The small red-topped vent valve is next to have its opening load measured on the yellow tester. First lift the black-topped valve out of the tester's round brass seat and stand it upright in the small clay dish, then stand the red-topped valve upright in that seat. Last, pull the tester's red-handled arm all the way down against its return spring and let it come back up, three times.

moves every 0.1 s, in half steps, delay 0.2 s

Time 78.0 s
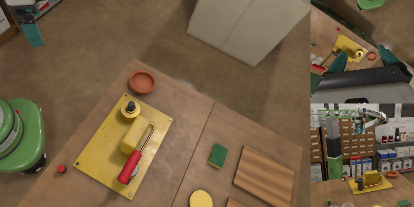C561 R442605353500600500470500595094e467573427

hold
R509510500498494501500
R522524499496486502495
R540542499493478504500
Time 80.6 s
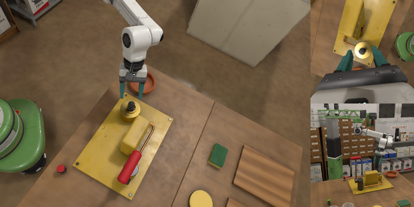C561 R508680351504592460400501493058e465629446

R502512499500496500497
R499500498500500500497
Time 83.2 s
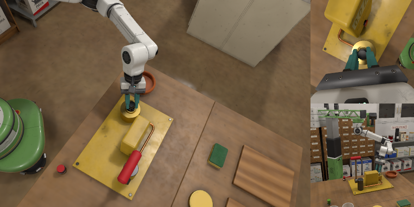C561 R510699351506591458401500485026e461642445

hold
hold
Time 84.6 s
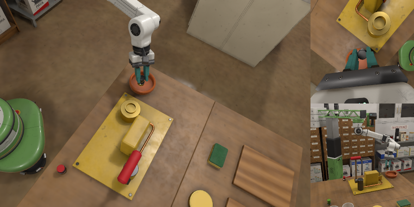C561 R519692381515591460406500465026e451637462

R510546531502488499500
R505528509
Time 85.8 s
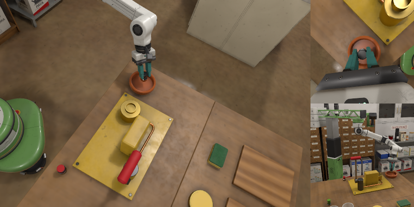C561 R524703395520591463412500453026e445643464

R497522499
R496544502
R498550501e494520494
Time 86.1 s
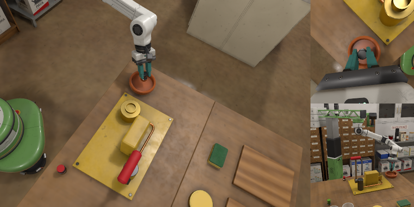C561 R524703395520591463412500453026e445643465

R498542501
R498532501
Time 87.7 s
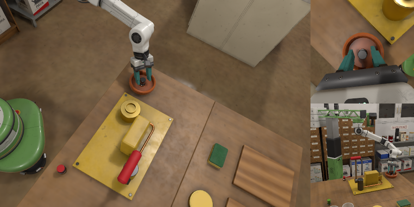C561 R523712395520591463412500453050e444649462

R450440427500524500500e520466499
R442450418500524500500e522474490
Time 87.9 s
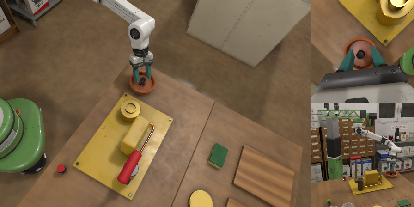C561 R522706392519591462411500455050e445646464

R440464410500524500500e526486481
R437474409500524500503e528492476
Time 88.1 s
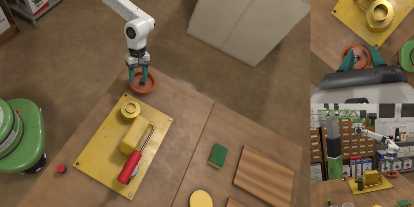C561 R515698382515591460406500465050e447642464

R434484406499526503500e532496467
R436490405499526503500e534500461
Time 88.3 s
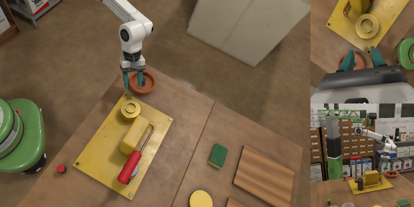C561 R508695373512591460404501474050e449640462

R436496405500524500500e536502453
R434498406500524500500e536504449
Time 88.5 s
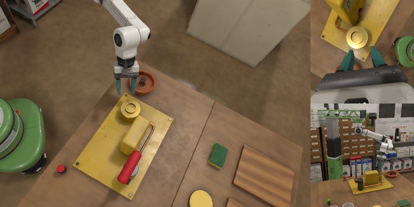C561 R501693363507591459401500483050e453639459

R434498406500524500500e538504443
R436500405498524501500e538504436
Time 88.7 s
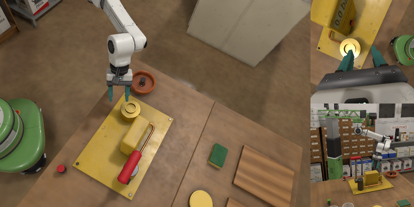C561 R494693353504591458400500492053e457639454

R434498406498524501500e537504430
R435500408500522500500e535504427
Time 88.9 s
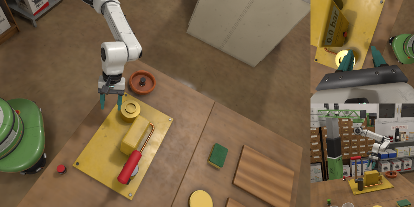C561 R489693345501591458400500499053e461640448

R435500408500522500500e534502420
R436500405500524500500e532502415
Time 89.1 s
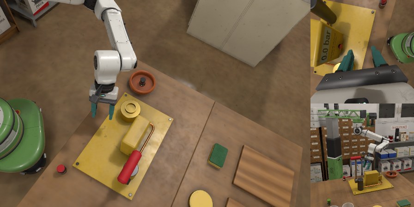C561 R480693333496591458400500510053e465640440

R436500407500524500500e526504409
R435502408500524500503e522504409
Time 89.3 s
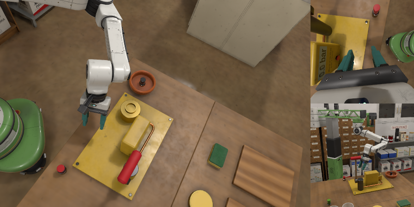C561 R473693323492591459402500518053e469640432

R435504408498524501500e516504403
R436508407498524501500e511506401
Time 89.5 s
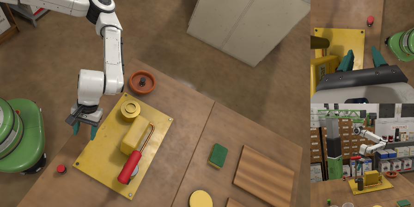C561 R466693313489591460404500527053e472640422

R437516409499524498500e502512402
R441526416499522498500e495514405
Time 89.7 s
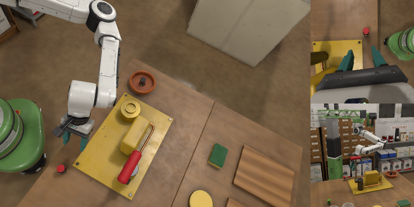C561 R459694303485591461406499535053e473641411

R457536441500520500500e490518435
R475538470500514500500e490520464
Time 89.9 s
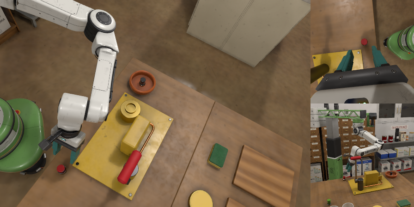C561 R452696293482591462410500544056e474642400

R490524490498508501500e493514488
R498508496
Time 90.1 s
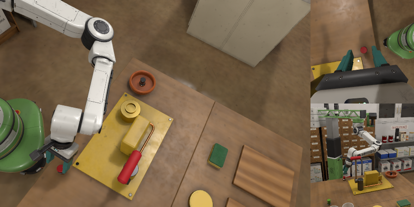C561 R449699289479591463413500548056e473644392

hold
hold
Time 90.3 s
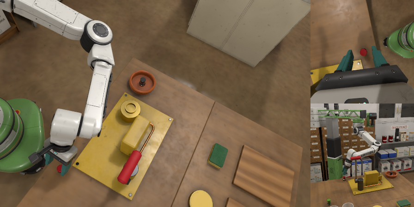C561 R448702287478591464414500552056e472645390

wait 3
R499500503
hold
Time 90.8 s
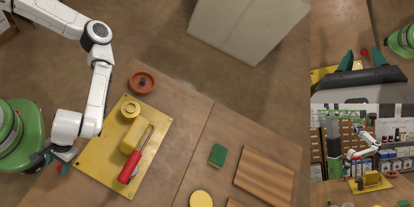C561 R448703287478590464414500552056e472645390

hold
hold
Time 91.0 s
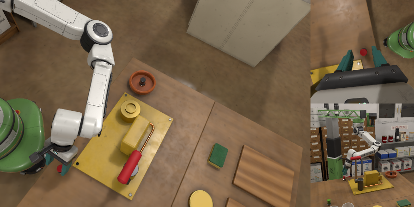C561 R448703287478590464414500552056e472645390

R500516500500500500496
R500534500500500500491
R500546500
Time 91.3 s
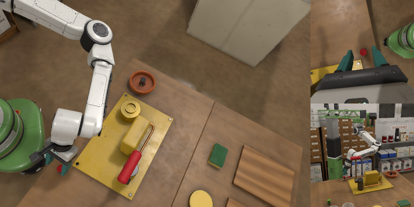C561 R448703287478590464414500552056e472645391

R499548503500500500488
R499544503
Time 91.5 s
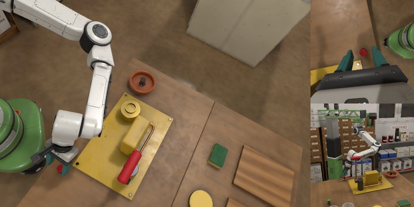C561 R448706287478590463414500551056e471648391

R500534500e495510498
R500518500e498502496
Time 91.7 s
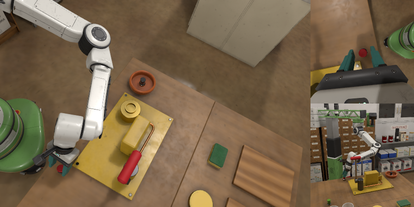C561 R448711288478590464414499552044e469651391

R500506500
hold
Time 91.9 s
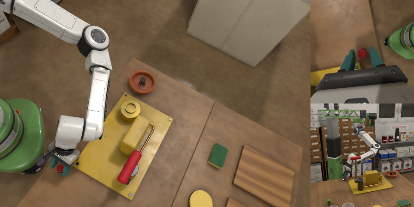C561 R448715288478590463414500552044e469652391

R500498500499500498460
R500498500499500498460
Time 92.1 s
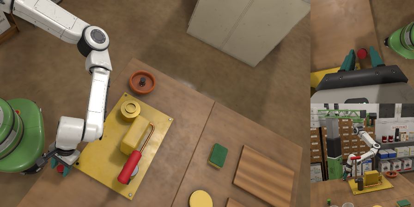C561 R448716288478590464414500551044e469652391

R500500500500500500460
R500500500
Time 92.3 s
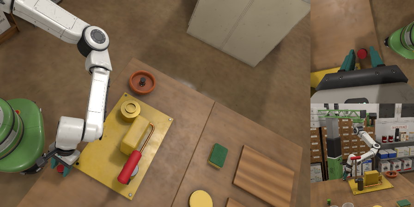C561 R448716288478590463414500551044e469652391

hold
R500498500500500500464
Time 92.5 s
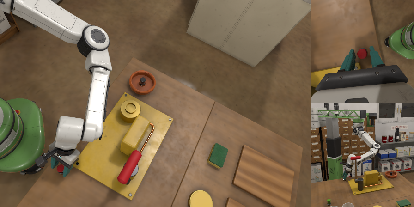C561 R448716288478590463414500551044e469652391

hold
hold
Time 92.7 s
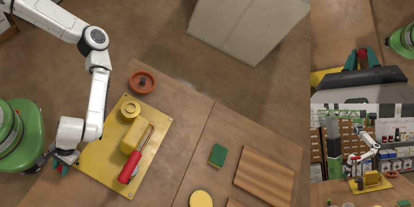C561 R448716288478590463414500551028e469652391

hold
hold
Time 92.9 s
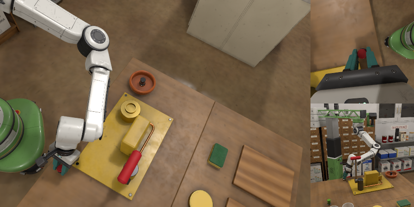C561 R448716288478590463414500551026e469652391

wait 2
R502474504
R507450510500498500500
R529442528502490499500
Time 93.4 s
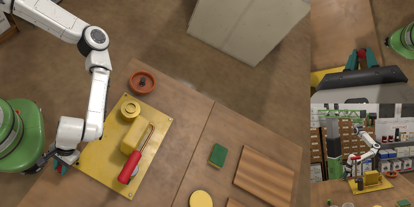C561 R448716288478590463414500551026e469652391

R546448548500484500500e516470555
R561454563500480500500e514472572
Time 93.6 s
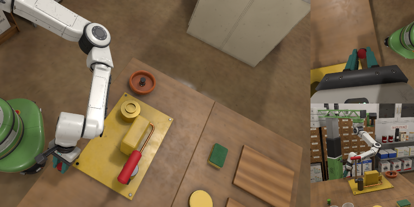C561 R449711289479590463414500551026e470650392

R565462570501478502500e508478578
R567466571501478502500e501482579
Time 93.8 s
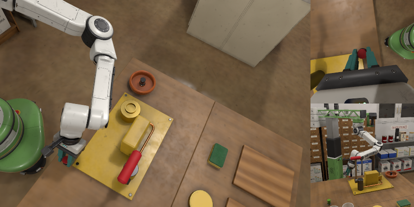C561 R455704295482590462410501544026e472647398

R570470571500478500500e496484577
R571472573500480500500e492484574
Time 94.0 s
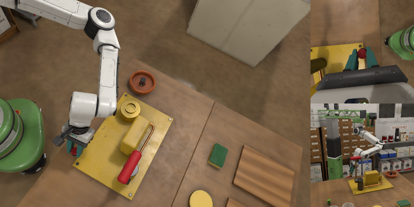C561 R462700303484591460407500536026e473645406

R569474574500480500500e490484571
R569474574500478500500e487486568
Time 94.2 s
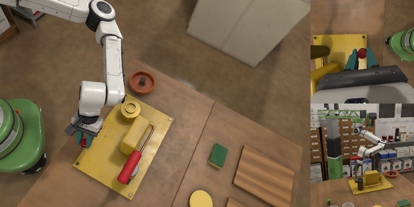C561 R470697310488590459404500529026e472643415

R571476573502478499500e486484562
R572476575502478499500e484484559
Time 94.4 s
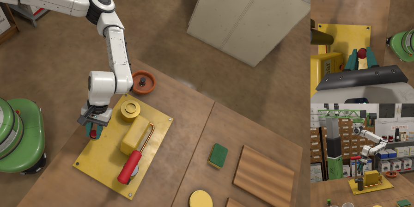C561 R477695318491590458402500521026e471641422

R571478573500478500500e483484557
R571478573500478500500e483486552
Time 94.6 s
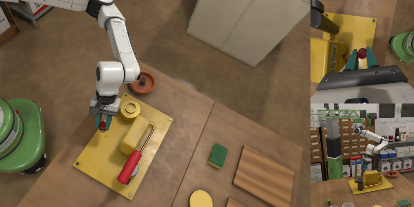C561 R485692326495591458401500513026e470640429

R572482575500478500500e482490546
R570492576500478500500e480494543
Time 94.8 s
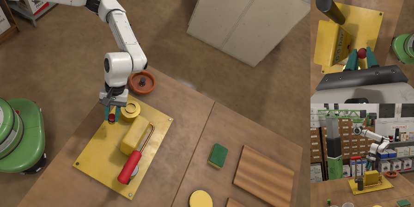C561 R493690334498590457400500505026e468638436

R566502571500480500500e482498535
R548516551500482500500e486506521
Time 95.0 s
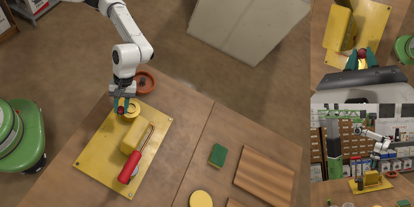C561 R501688342501591458400500497026e466637441

R529526528500486500500e490512510
R513520511
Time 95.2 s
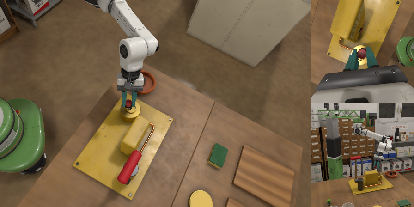C561 R506688348503591458400500491026e464637445

hold
hold
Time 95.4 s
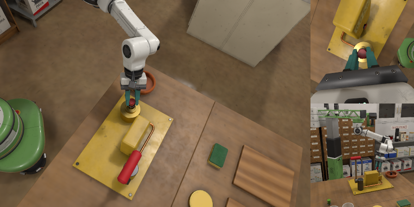C561 R510692351506590458401500485026e463638446

hold
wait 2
R499498498
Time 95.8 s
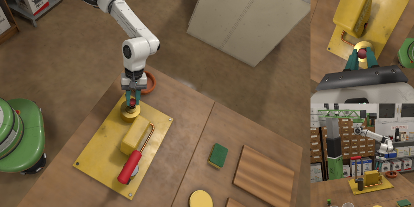C561 R510692352506591458401500485026e462638446

hold
R497500499
R497500499
hold
R500500500
